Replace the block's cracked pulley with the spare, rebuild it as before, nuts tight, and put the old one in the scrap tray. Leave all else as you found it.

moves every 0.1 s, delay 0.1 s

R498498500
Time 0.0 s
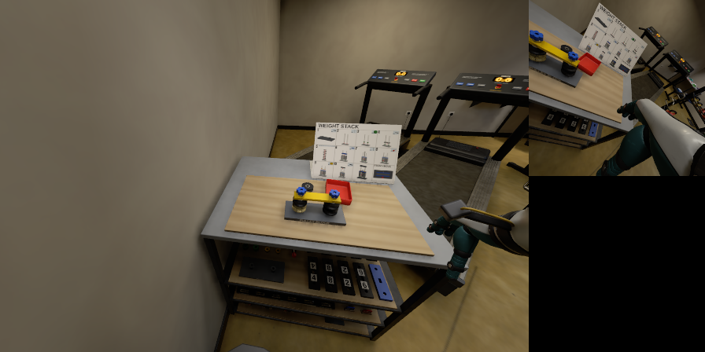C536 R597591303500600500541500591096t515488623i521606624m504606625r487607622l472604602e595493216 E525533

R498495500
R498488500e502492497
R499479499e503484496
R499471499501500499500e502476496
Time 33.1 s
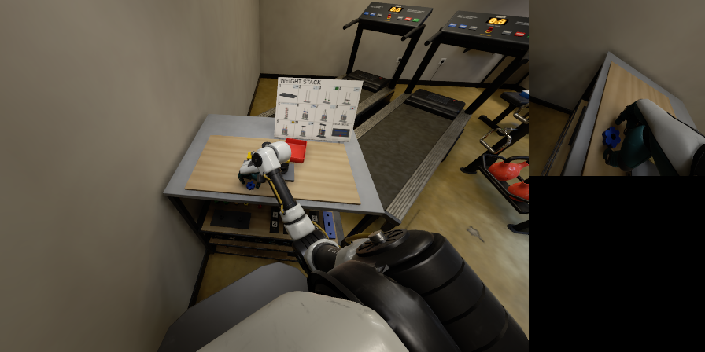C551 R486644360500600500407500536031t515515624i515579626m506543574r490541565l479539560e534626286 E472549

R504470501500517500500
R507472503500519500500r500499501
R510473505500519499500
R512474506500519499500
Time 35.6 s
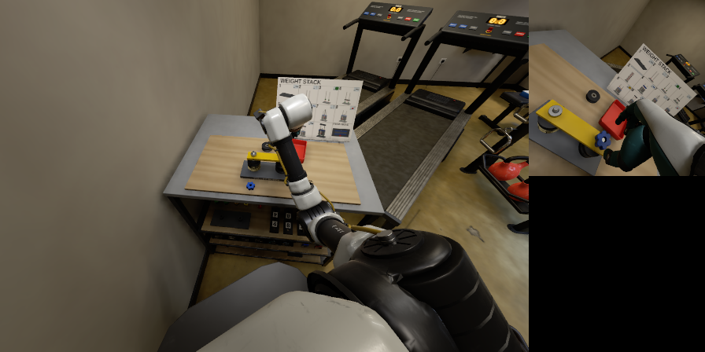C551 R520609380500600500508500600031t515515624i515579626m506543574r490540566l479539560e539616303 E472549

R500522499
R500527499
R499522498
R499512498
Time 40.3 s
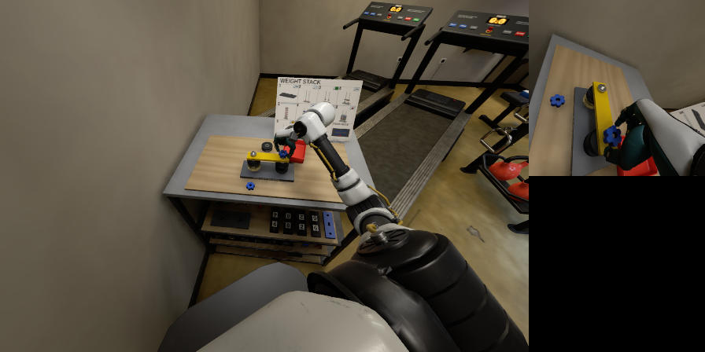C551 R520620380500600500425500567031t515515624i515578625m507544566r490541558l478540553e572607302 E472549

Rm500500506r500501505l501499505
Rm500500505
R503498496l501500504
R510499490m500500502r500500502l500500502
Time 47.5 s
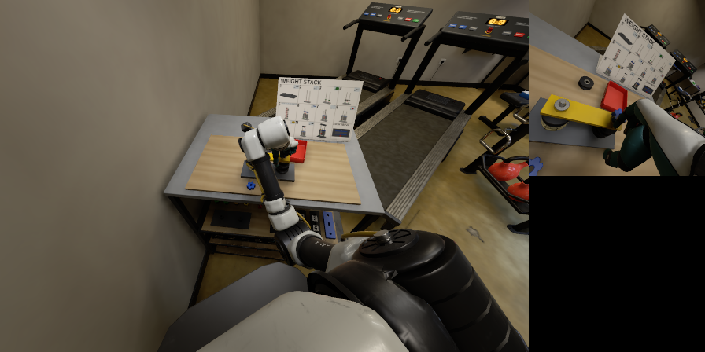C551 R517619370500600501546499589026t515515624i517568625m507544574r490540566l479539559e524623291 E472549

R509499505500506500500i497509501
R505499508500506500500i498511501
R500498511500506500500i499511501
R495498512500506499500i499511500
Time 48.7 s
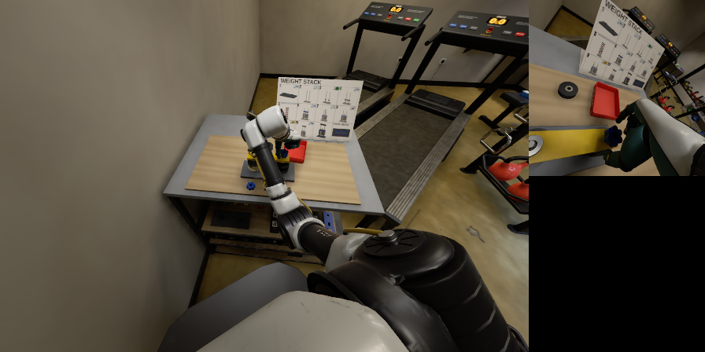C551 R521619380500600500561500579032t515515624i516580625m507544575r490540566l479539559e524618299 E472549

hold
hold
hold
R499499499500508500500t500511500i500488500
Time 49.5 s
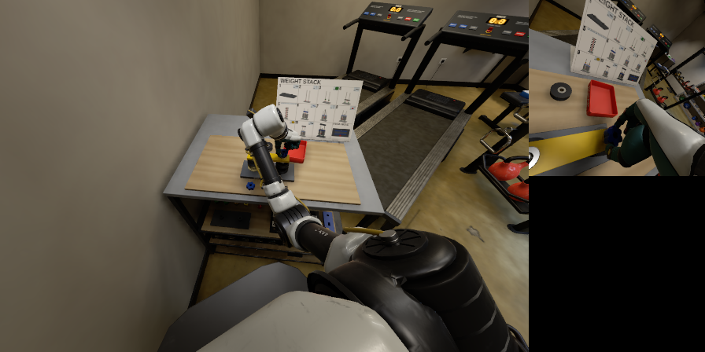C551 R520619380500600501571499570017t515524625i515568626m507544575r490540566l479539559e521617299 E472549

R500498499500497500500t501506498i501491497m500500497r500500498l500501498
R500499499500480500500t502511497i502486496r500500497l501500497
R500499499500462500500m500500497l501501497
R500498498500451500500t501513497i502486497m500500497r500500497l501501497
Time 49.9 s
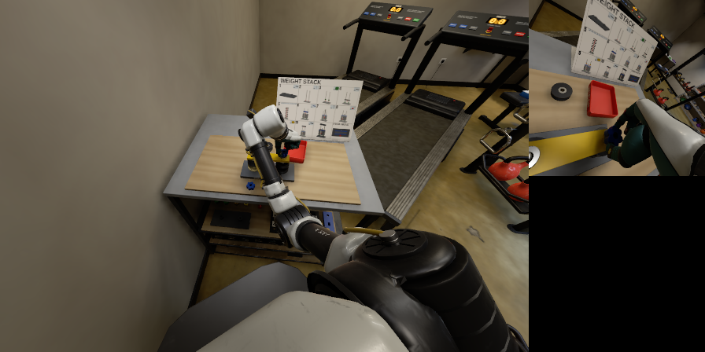C551 R520619380500600500559500581016t515525624i515567625m507544572r490540564l479539557e527619298 E472549

R499498498500449500500t501514497m500500497r500500497
R499498499500448500500m500500497l500500498
R499498499500448500500t500513497m500500497r500500497l500500498
R499498498500448500500
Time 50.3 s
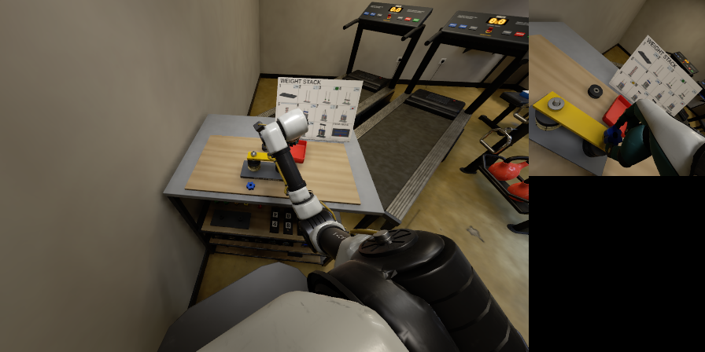C551 R520619380501600500493500600015t516525624i515566625m507544568r490540561l479540555e550619298 E472549

R500498498499448500500m500500497r500501497l500501498
R500499499499449501500
R500499499499449501500m500500497l500501498
R500498499499449501500m500501498r500501498
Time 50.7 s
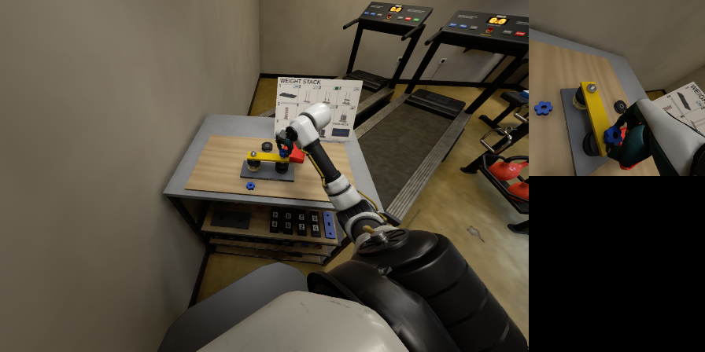C551 R520619380501600500429501571015t515525624i515566625m507544565r490541558l478541552e571607303 E472549

R500498499499452501500
R500497499500468501500
R500496499i502486496m500500499r499502499l500501500
hold
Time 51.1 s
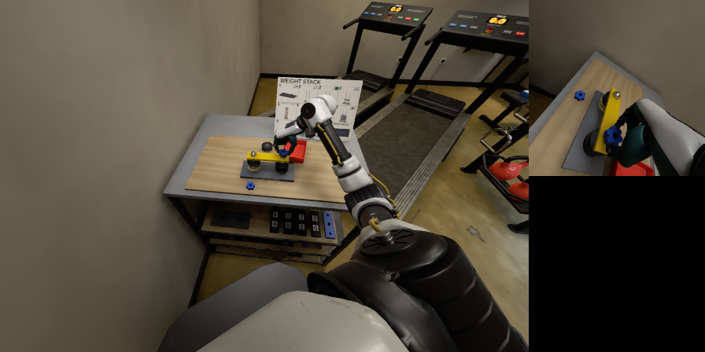C551 R520619380500600500403500524016t515525624i515566625m507545563r490542556l478541551e570602308 E472549

Rt500511498i502488497
Rt500506499i502493498
Ri501493498
Rm500500501
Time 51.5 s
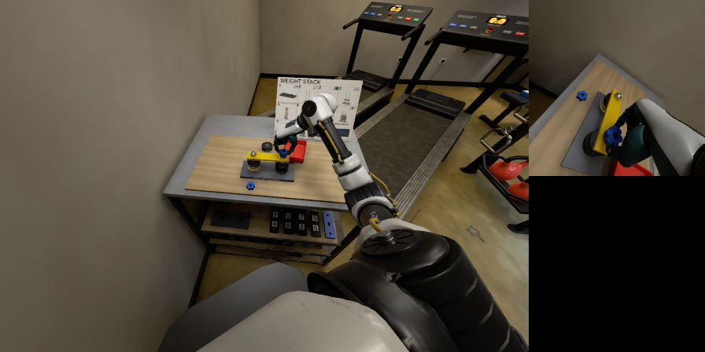C551 R520618380500600500403500523016t514525624i516567625m507545562r490543556l478542551e570602309 E472549

Rr500500501
hold
R500493499500501500500t500505499i501494499l501499501
R501485499500504500500m500500501r500499501
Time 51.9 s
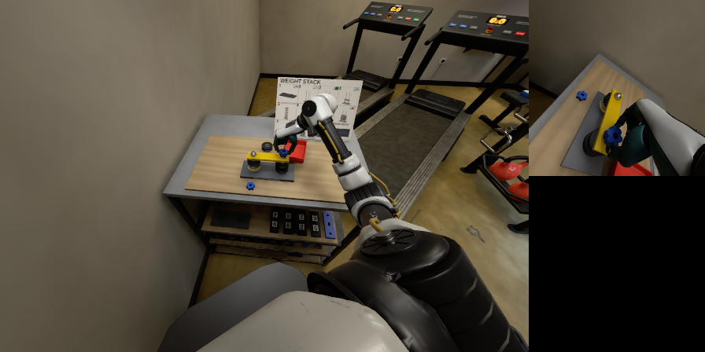C551 R520618380500600500403500524016t514525624i515567625m507545563r490543556l478542551e570602309 E472549

R505481498500508500500
R511484497500512500500
R518493496500516500500
R524503495500519500500
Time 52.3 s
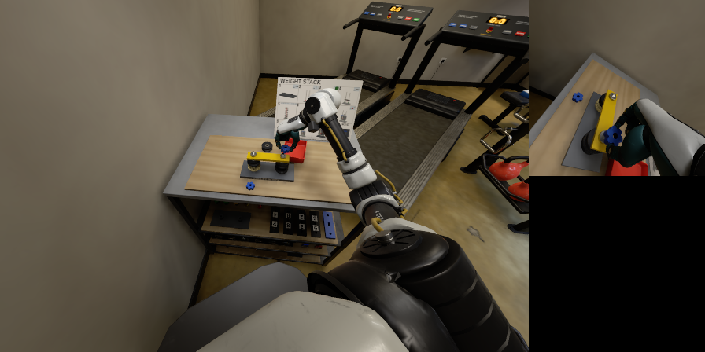C551 R523613379500600500406500535017t514524624i515567625m507545564r490542557l479541552e578598307 E472549

R526511494500521500500
R524515495500521500500
R521518496501521500500
R519520496501520500500
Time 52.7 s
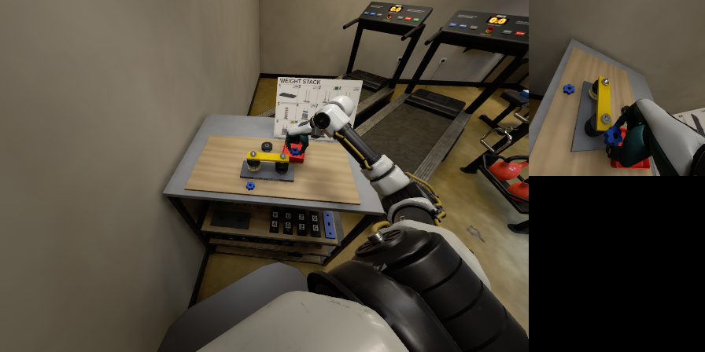C551 R533618378500600500420500560017t514524624i515567625m507545564r490542557l479541552e594589298 E472549

R517522496500520500500
R515523497500521500500
R513525497500521500500
R512526498500521500500
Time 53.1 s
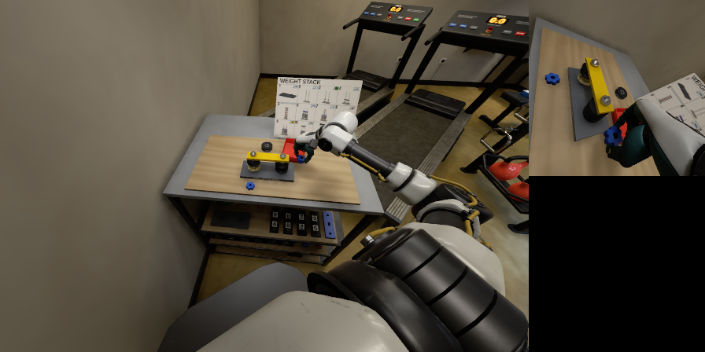C551 R540627377500600500441500580017t514524624i515567625m507545564r490542557l479541552e601586292 E472549

R510527498500521500500
R508528498500521500500t502506499m500500501l500500501
R505527498500520499500t502507499i501493499
R503525499500518499500i501492498
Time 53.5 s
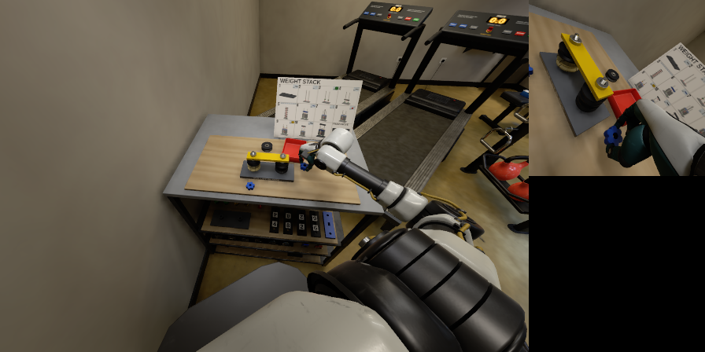C551 R544639376500600500466500594016t515524624i515567625m507545565r490542557l478541552e595599285 E472549

R501522500500514500500t501508498m500500499l500500499
R500518500501509500500t500509498i501491498r500501499
R499512499m500500498
Rr500501499
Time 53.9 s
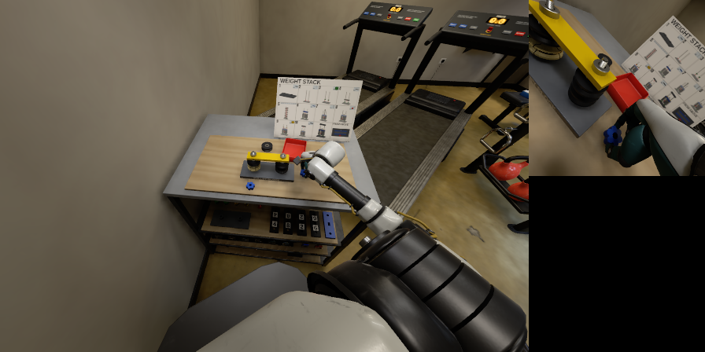C551 R545648376500600500483500599016t515525624i515567625m507545564r490543557l478541552e588610282 E472549

R499500499500500499500t501509498l500501499
hold
hold
hold
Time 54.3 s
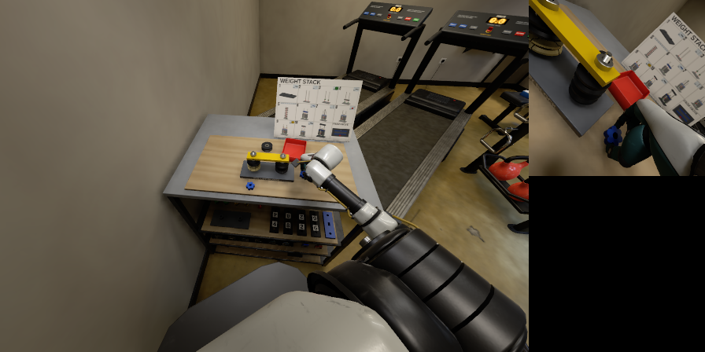C551 R545648376500600500483500599016t515525624i515567626m507545563r490543556l478542551e587610281 E472549

hold
R499498500
R499498501
hold
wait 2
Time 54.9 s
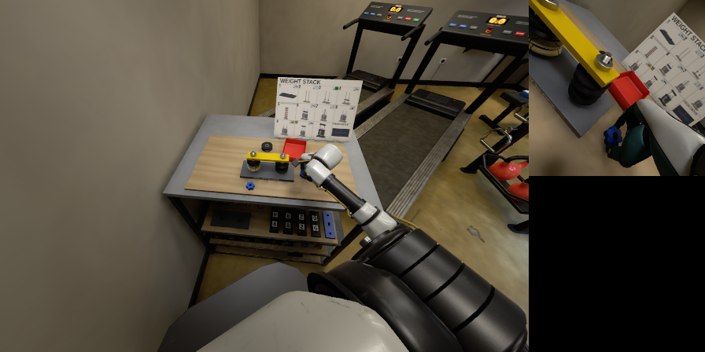C551 R545648377500600500483500599017t515524624i515567626m507545563r490543556l478542551e587610282 E472549

Rt501504499i501496499
Rt500501500i500499500
Rt500498500i500502500
Rt500496500i500504500
Rt500490500i500512500m500499503r500499502l500499501
Rm500499506r500500504l501498504
R499498499t500495500i500507500r500498506l501499503
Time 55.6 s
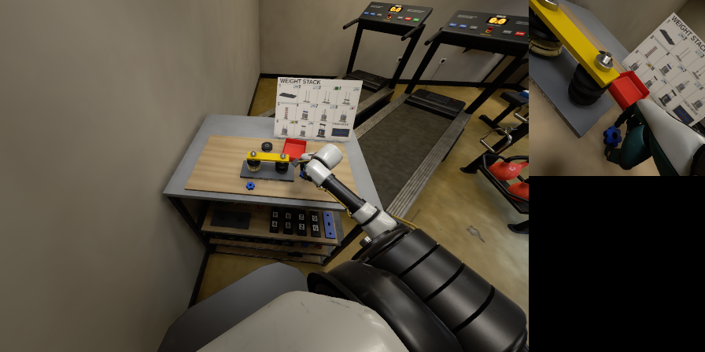C551 R545648377500600500483500599029t515516624i515577626m507544566r490542558l478541552e587610282 E472549

Rm499500506r500499503l501498505
Ri500499500m499500506r500497504l500500503
Rr500498503l500500503
Rr500499503l500500502
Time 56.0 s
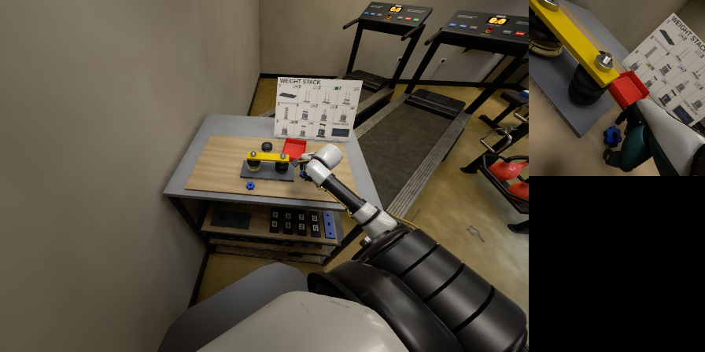C551 R545648377500600500483500599031t515515624i515578626m506544573r490540564l478540557e587610282 E472549

Rr500500502
R499494500
R499487500l501500501
R499481500
R499481499
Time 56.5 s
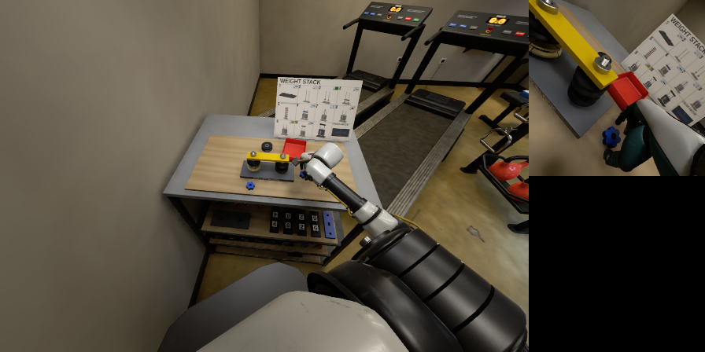C551 R545645377501600501483500599031t515515624i515578626m506544574r490540565l479540559e589608283 E472549

R498485499l500499501
hold
hold
R499498499
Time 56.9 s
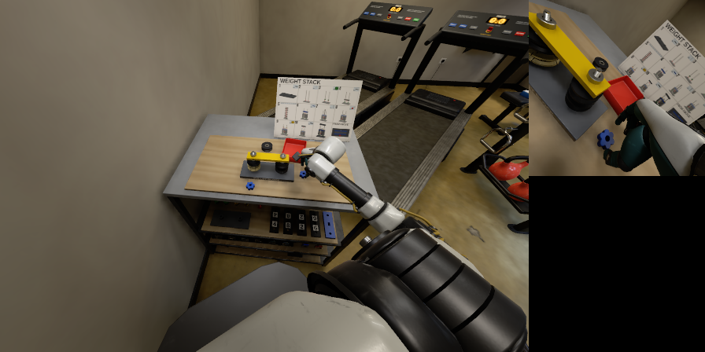C551 R545641377501600501483500599031t515515624i515578626m506544574r490540566l479539560e590606284 E472549

hold
hold
R499499500
Rt500497501i501504501m500500505
Rt500489501i503513501m499503522
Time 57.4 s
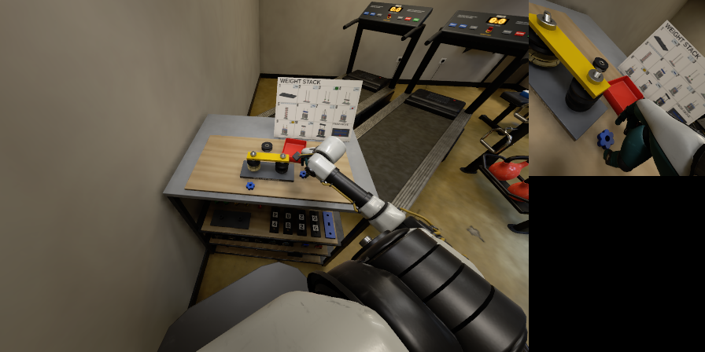C551 R545641377500600500483500599031t515515624i515578626m506544574r490540566l478539560e591606284 E472549

Rt500480500i505522499m499525542
Rt501477498i506521498m500549544
Ri505514497m501558528
Rt500491498i504507499m501537509
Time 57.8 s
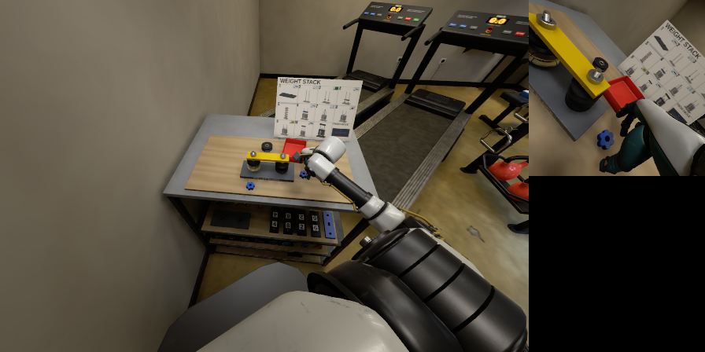C551 R545641377500600500483500599081t515493624i521602625m505576622r490540566l478539560e591606284 E472549

Rm501520500
hold
Rm500504500
hold
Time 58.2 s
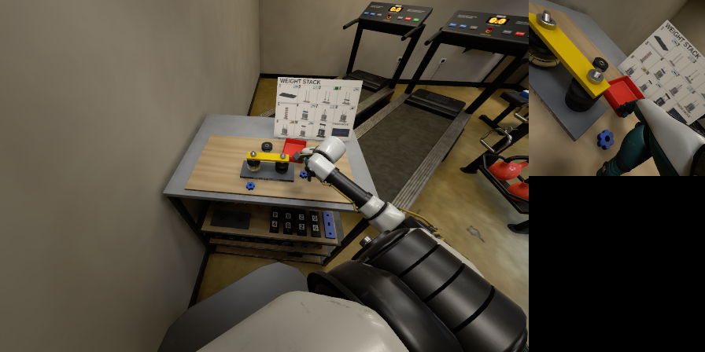C551 R545641377500600500483500599096t515488623i524606624m506606625r490540566l478539560e591606284 E472549

hold
R492486500500502500500t500508501i500494501m500495500
R483473501500505500500t500517501i500484501m500488500
R469465504500507500500m500488500
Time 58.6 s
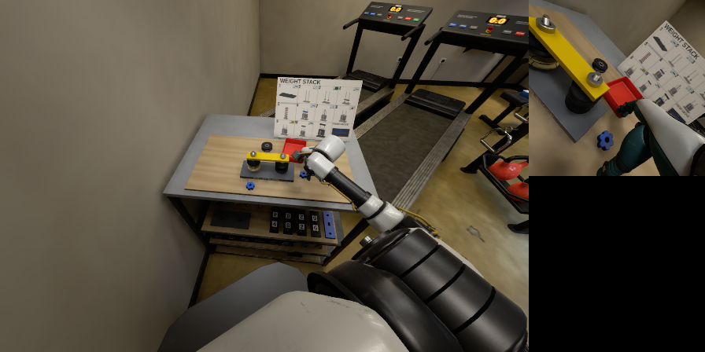C551 R542636377500600500486500599089t515496624i524598625m506601625r490540566l478539560e587608286 E472549

R458466506500509500500t500513500i500488500m500488500
R449467507500509500500t500507500i500490500m500488500
R446470506500509499500t500507500i500494500m500488500
R445473506500509499500i500495500m500495500
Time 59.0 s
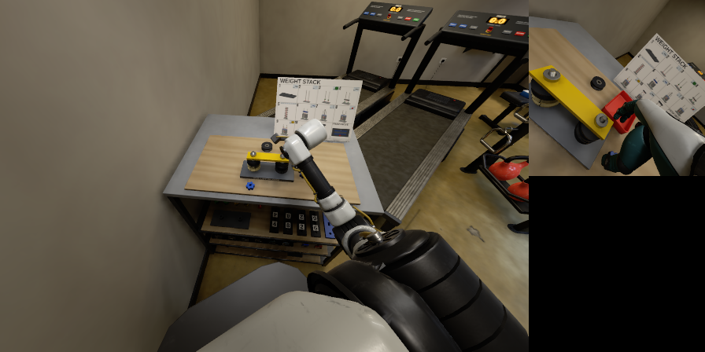C551 R524624379500600501498499600061t515509624i524584625m506585625r490540566l478539560e552620295 E472549

R447475505500509500500t500502500i500499500m501500500
R455479504500508500500t500506500i500497500m500499500r500501500l500500499
R466484503500506500500t500500501i500499500m500499500l501500500
R482491501500503499500t500505500i500497500m500496500l500500499
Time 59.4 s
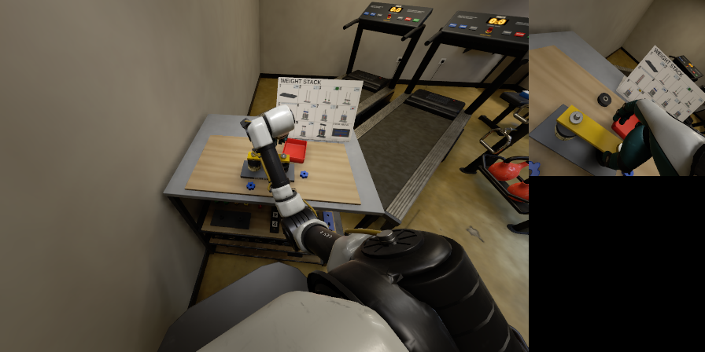C551 R506616382500600500509500600054t515514624i524581625m506583625r490540566l479539559e523618298 E472549

R494496500t500498500i500501500m500498500l501500500
Rt500499500i500501500
Ri500501500l500500501
hold
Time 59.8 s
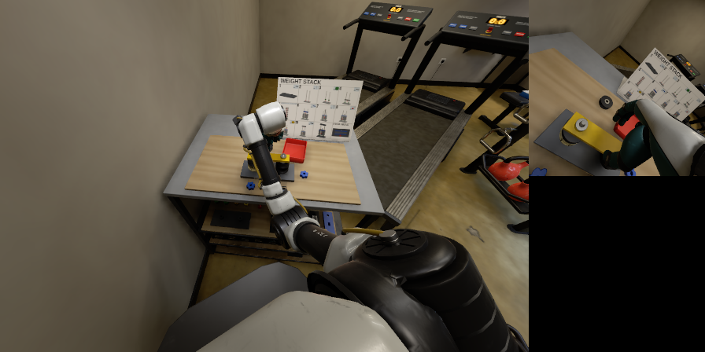C551 R505615382501600500510500600054t515512625i524582625m506581625r490540566l479539559e520617299 E472549

hold
hold
R500499497
hold
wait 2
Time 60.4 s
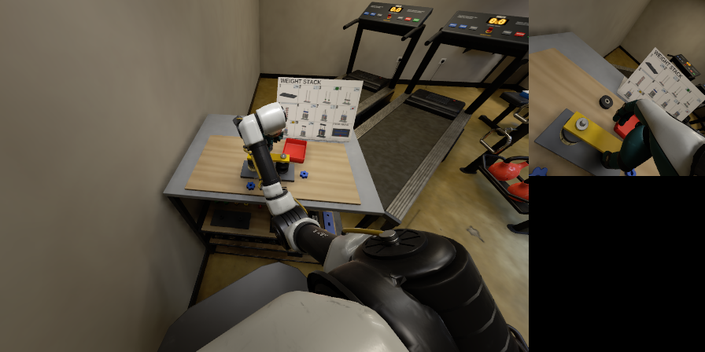C551 R505615382501600500510500600054t515512625i524582625m506581625r490541566l478539560e520617298 E472549

R499510499
R499522499
R499528498
R500522498
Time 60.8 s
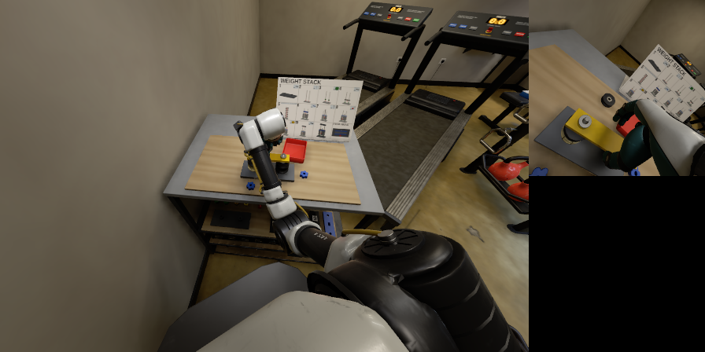C551 R505622382501600500510500600054t515512625i524582625m506581625r490541566l478539560e522620295 E472549

R500513498
hold
hold
hold
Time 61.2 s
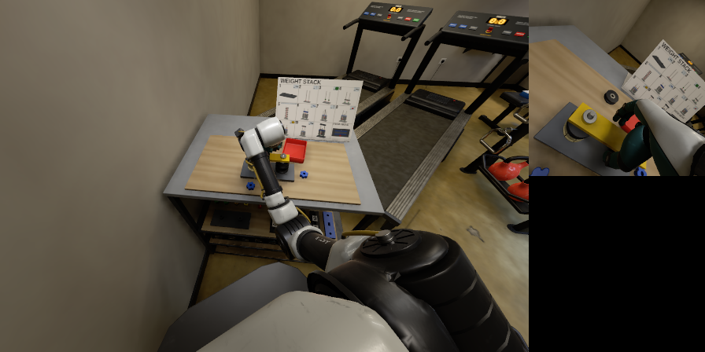C551 R505626382501600500510500600054t515512625i524582625m506581625r490541566l478539560e523621293 E472549

Rt500506500i500494500m500494500
Rt500512500i500488500m500488500
Rt500512500i500488500m500488500
Rt501504500i500498500m500498500l501500499
Rt501513497i499495499m500496498r500500498l501501498
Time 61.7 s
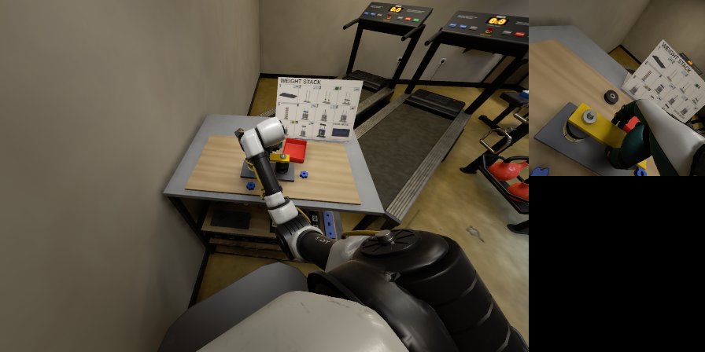C551 R505626382501600500510500600037t515521625i524573626m506573625r490541565l479539559e523621293 E472549

Rt502525493i499490497m500490496r500500497l501500497
Rt503530490i498485496m499486495
R499498499t503528491r500500497l500500497
R499496499t503530490i498483496m499483495r500500497
R500487499l501501498
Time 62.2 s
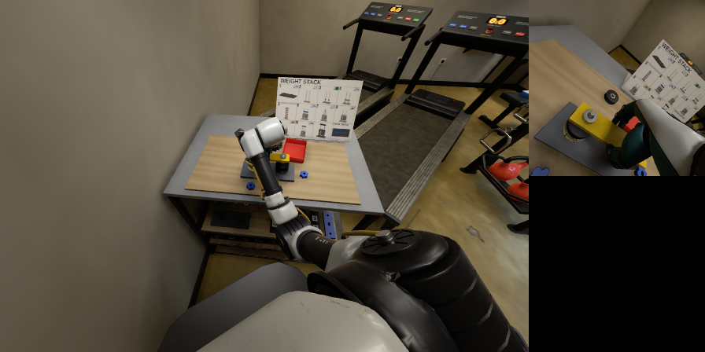C551 R505626381501600500510500600034t515523624i523572625m506572625r490540561l479539556e523621293 E472549

R500477499r500500497l501501498
R500468499
R501466497r500501497l500500498
R508469492
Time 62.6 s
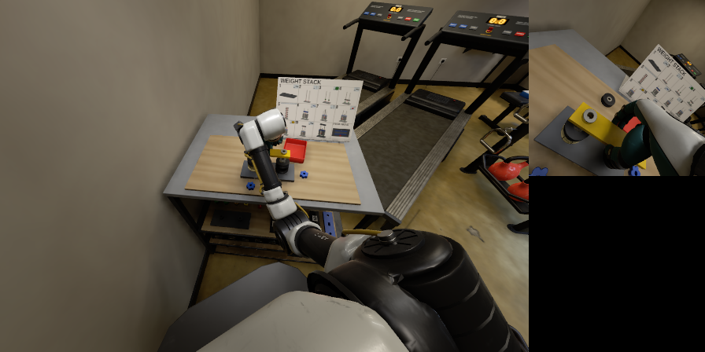C551 R505616381500600500510500600034t515523624i523572625m506572625r490541559l479540553e521618297 E472549

R518477485t502529490i499485496m500485494l500500498
R530489475
R539503468t502528491m500486495r499501499l500501499
R543516465
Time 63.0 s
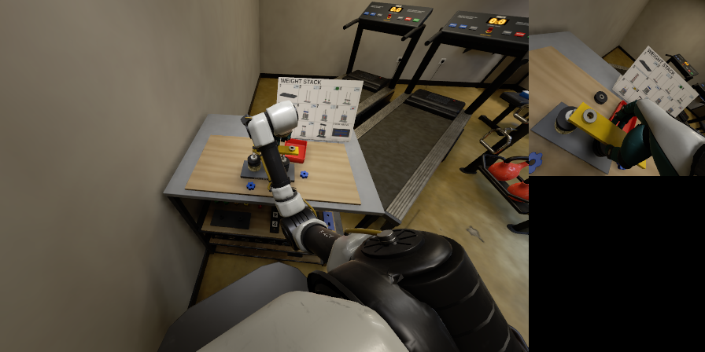C551 R516612373501600501510499600034t515522624i524571625m507572625r490541557l479540552e533621296 E472549

R543524467t503529491m499485495
R539532469r500501499l500501499
R535537471
R529542474
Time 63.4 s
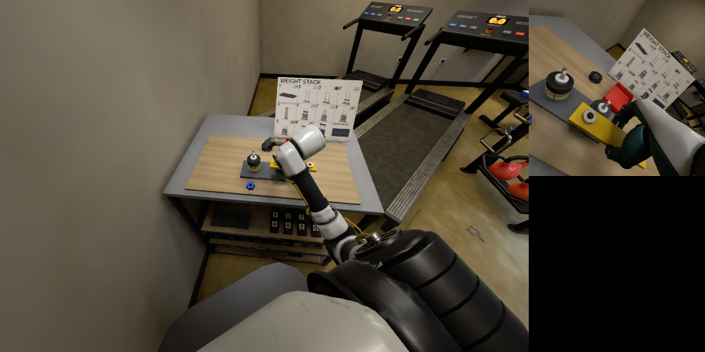C551 R532625361501600500510499600034t515522624i524571625m507572625r490543556l478542551e566623282 E472549

R524545478
R517544484
R511540490
R504530496
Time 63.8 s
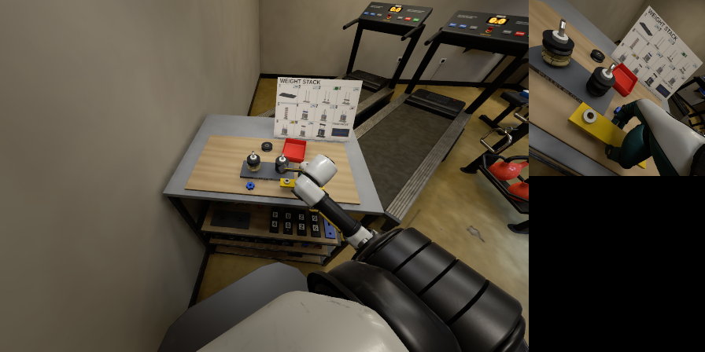C551 R540643355500600500510500600034t515522624i524571625m507572625r490543556l478542551e583618268 E472549

R500521499500500500500
R498509500
hold
R499498500
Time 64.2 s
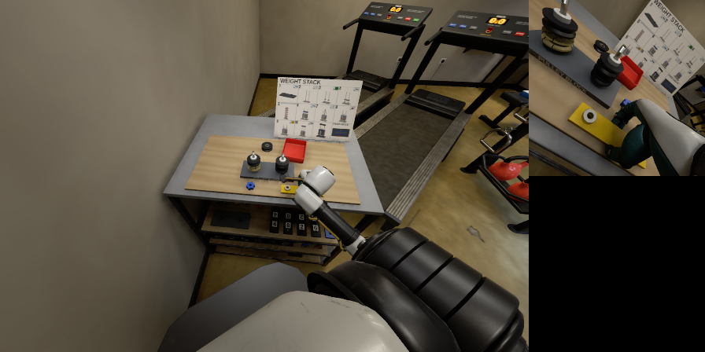C551 R540649354500600500510500600034t515522624i524571625m507572625r490543556l478542551e582620265 E472549

hold
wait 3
R498498501
hold
hold
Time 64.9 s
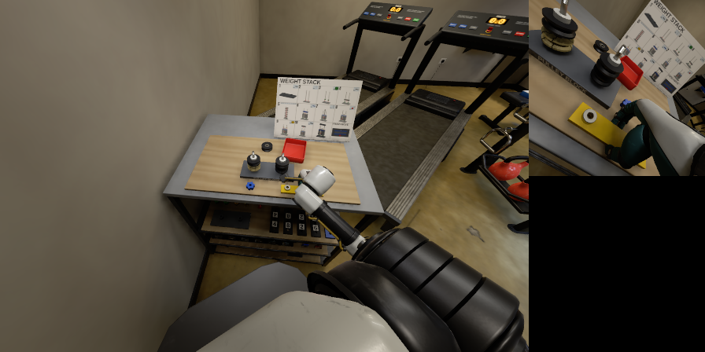C551 R540649355500600500510500600034t515522624i524571625m507572625r490543556l478542551e581620265 E472549

hold
Rt501515497i499493499m500492498
Rt500501500i500499500m500499500
Rt500498500i500502500m500502500
Rt500496500i500504500m500504500
Rt500490500i500511500m500510500r500499502l500499501
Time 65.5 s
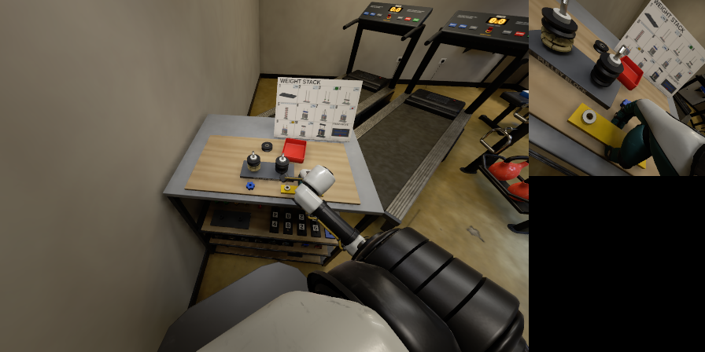C551 R540649355500600500510500600039t515520625i524573625m507573626r490543556l478542551e581620265 E472549

Rt500481499i500518500m500518500r500497503l501498505
Rt500486500i500513500m500514500r500498506l500499504
Rr500499504l501498504
Rt500499500m500501500l500499504
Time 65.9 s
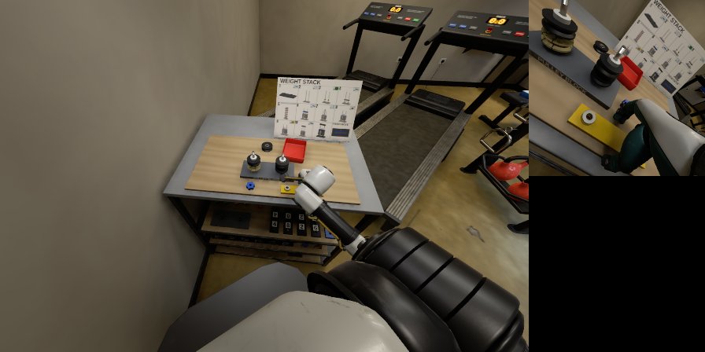C551 R540649355500600500510500600071t515504624i524589626m507590626r490540560l478540555e581620265 E472549

Rr500500502l501499504
Rr500500502
Rr500500502
R498491500r500500502l500500501
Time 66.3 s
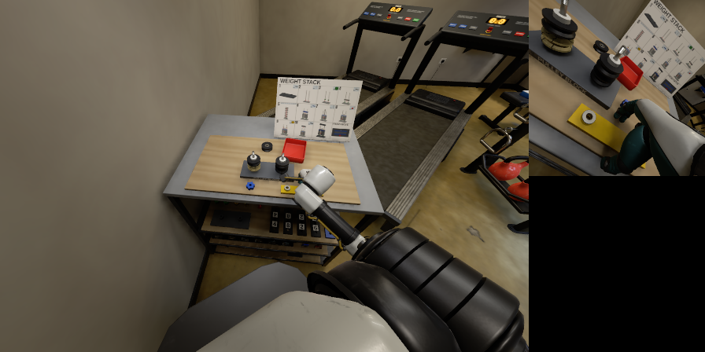C551 R540649355500600500510500600071t514504624i524589625m507590626r490540563l479539559e581620265 E472549

R498478500r500500502
R495463502500499500500r500500502
R490452505500497500500
R482448510500497500500
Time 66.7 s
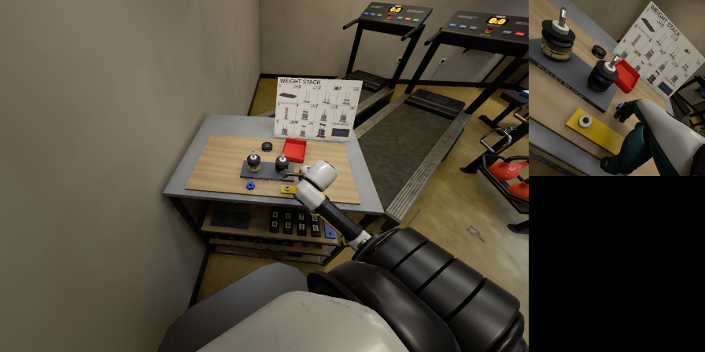C551 R539639355500600500509500600071t514504624i524589625m507590626r490540565l479539559e585616272 E472549

R474450514500497500500
R465456519500497500500
R459463522500496500500
R455469524499496500500
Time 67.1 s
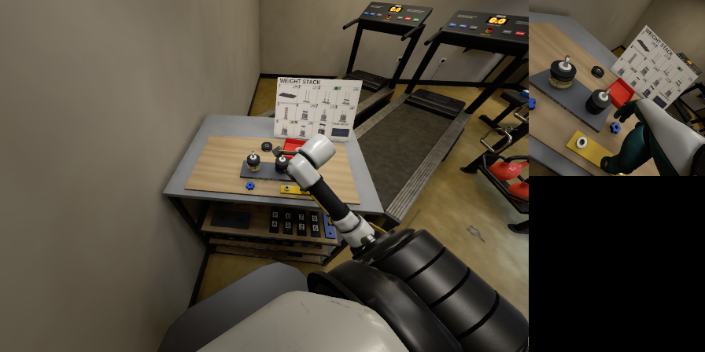C551 R529621361500600501504499600071t514504624i524589625m507590626r490540566l479539559e558623287 E472549

R453474525500496499500
R451480526500496499500
R450485526500496500500
R451491527500496500500
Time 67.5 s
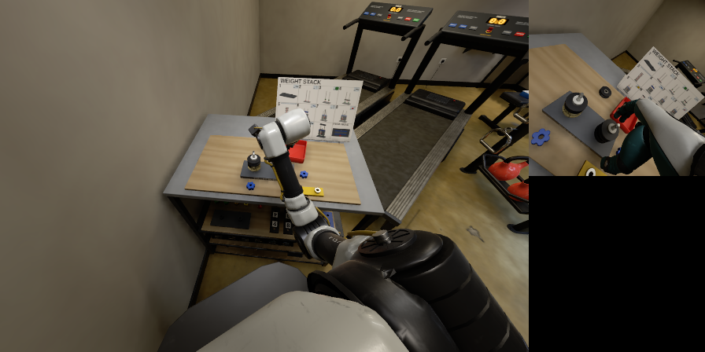C551 R510612371500600499499501600071t514504624i524589625m507590626r490540566l479539559e525619297 E472549

R451497527501496500500
R457505523501497500500
R468513516501498500500
R482514508
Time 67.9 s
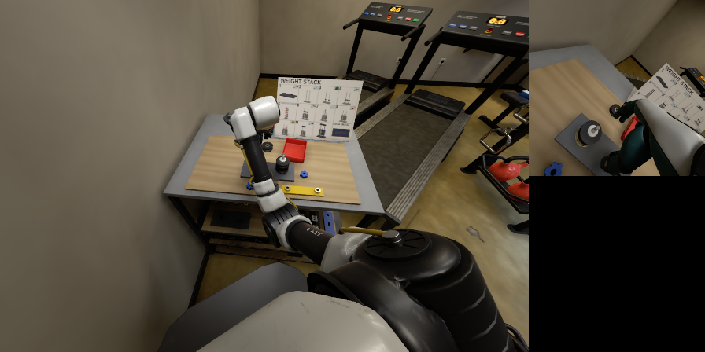C551 R492612382500600499494501600071t514504624i524589625m507590626r490540566l479539559e510613299 E472549

R493508502
hold
hold
hold
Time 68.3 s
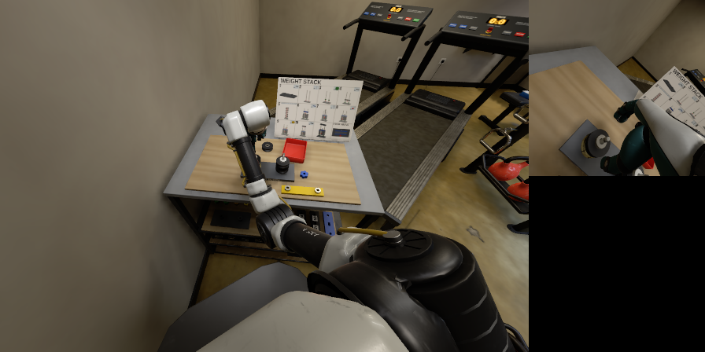C551 R489615383500600500493500600071t514504624i524589625m507590626r490540566l479539559e509613298 E472549

hold
R500498498
R501498498
hold
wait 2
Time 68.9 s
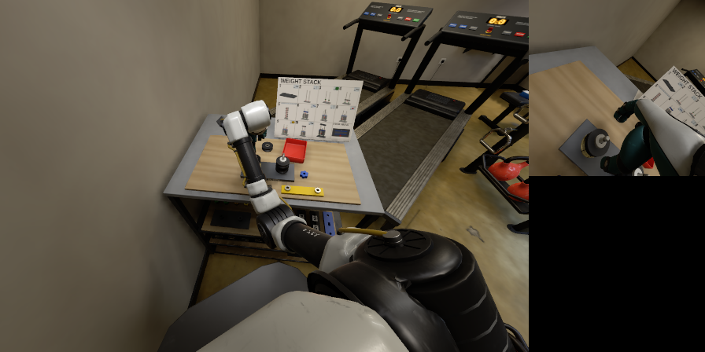C551 R490615383500600500493500600071t514504624i524589625m507590626r490540566l479539559e510614298 E472549

R499508498
R498519498500499500500
R498531498
R499533499
R500530499
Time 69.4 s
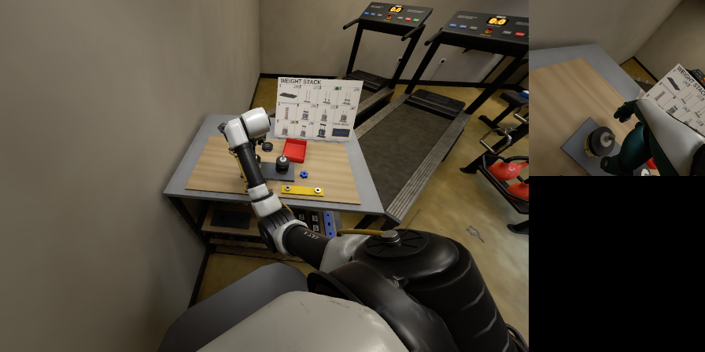C551 R489624383500600500492500600071t514504624i524589625m507590626r490540566l479539559e512617294 E472549

R500522499
R499511498
R499504498
hold
